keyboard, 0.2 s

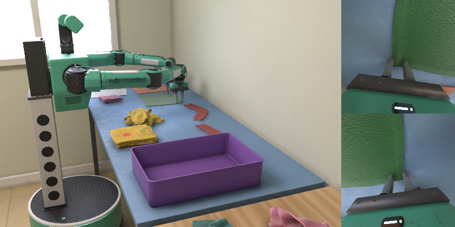R 44 725 2237, 0 100 0, 96 0 28, 26. L -14 725 2447, 0 100 0, -96 0 -28, 27. Base. Camera 740, -1 34 94, 100 2 0

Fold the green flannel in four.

R> a3 x3 L> a3 s1 x5
